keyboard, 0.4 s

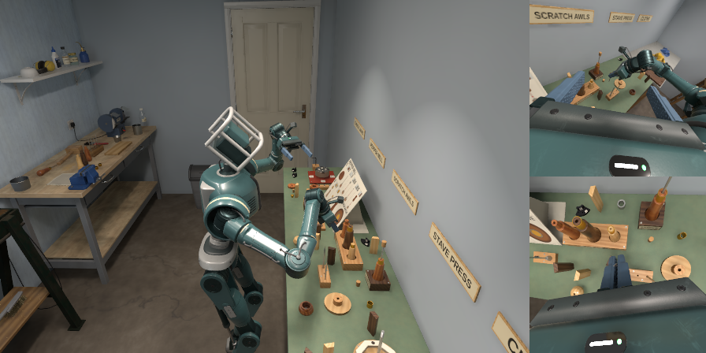R 290 840 1164, 50 86 13, 25 -1 -97, 3. L 154 594 1401, 50 35 -79, -82 -12 -57, 110. Base. Camera 1076, -1 45 89, 100 2 0

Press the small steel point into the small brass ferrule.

R> d74 f34 w30 q2 x3
